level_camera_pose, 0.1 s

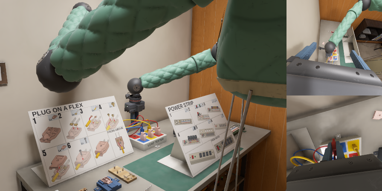R -50 419 1229, -4 100 4, 71 0 71, 13. L -129 -10 1157, 66 62 42, 55 -2 -84, 110. Base. Camera 517, 0 21 98, 100 0 0
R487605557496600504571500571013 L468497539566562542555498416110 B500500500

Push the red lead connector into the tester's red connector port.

R482607551497600502571500571000
